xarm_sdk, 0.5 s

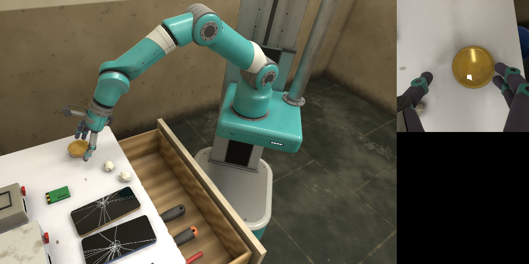R 440 -446 772, 30 -37 -88, -78 -63 0, 78, tips 0 -46 122, 10 46 123, -10 46 123. Camera 931 -46 1350, -74 -12 -66, -23 97 8
arm.set_servo_cartesian([439.7, -446.4, 772.3, -179.9, -28.7, -51.0])
arm.set_gripper_position(625)
arm.move_thumb(0.0, -46.4, 122.2)
arm.move_index(9.7, 45.8, 123.2)
arm.move_middle(-9.7, 45.8, 123.2)

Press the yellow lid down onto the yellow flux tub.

arm.set_servo_cartesian([444.4, -446.1, 784.6, -179.9, -28.2, -51.0])
arm.move_thumb(0.0, -47.1, 122.1)
arm.move_index(9.7, 45.5, 122.7)
arm.move_middle(-9.7, 45.5, 122.7)
